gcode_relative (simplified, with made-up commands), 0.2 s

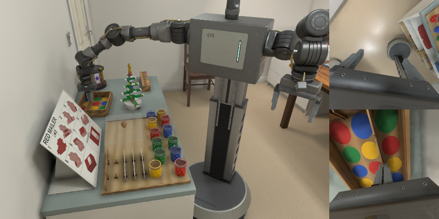R 303 -786 46, -1 -1 -100, 56 -83 0, 2. L 408 351 359, 0 0 -100, -19 -98 0, 110. Base. Camera 1228 342 801, -73 -44 -52, -51 86 -1

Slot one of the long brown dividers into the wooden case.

T1 G91 G1 X-0.5 Y-0.7 Z-4.5 A0.0 B0.0 C0.0 S15.7
